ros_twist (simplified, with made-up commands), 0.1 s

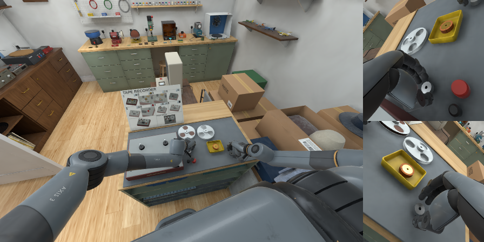R 355 -453 37, 0 0 -100, 100 -5 0, 35, tips 17 21 123, 26 73 125, 6 73 125, -13 40 67. L 462 -200 33, 0 1 -100, -59 81 0, 29, tips 17 -26 122, 26 -71 124, 6 -72 124, -15 -73 121. Base. Head -19 49. Camera 124 -27 752, 62 -22 -75, -33 -94 0

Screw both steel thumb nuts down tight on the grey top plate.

right_twist: {linear: {x: -0.001, y: 0.002, z: -0.036}, angular: {x: 0.00, y: 0.00, z: 0.00}}
right_gripper: {position: 0.036}
right_thumb: {thumb_x: 0.000, thumb_y: 0.000, thumb_z: 0.000}
right_index: {index_x: 0.000, index_y: 0.000, index_z: 0.000}
right_middle: {middle_x: 0.000, middle_y: 0.000, middle_z: 0.000}
right_ring: {ring_x: 0.000, ring_y: 0.000, ring_z: 0.000}
left_twist: {linear: {x: 0.002, y: -0.001, z: -0.033}, angular: {x: 0.00, y: 0.00, z: 0.00}}
left_gripper: {position: 0.036}
left_thumb: {thumb_x: 0.000, thumb_y: 0.000, thumb_z: 0.000}
left_index: {index_x: 0.000, index_y: 0.000, index_z: 0.000}
left_middle: {middle_x: 0.000, middle_y: 0.000, middle_z: 0.000}
left_ring: {ring_x: 0.000, ring_y: 0.000, ring_z: 0.000}
cmd_vel: {linear: {x: 0.000, y: 0.000}, angular: {z: 0.00}}
head: {pan: 0.00, tilt: 0.00}
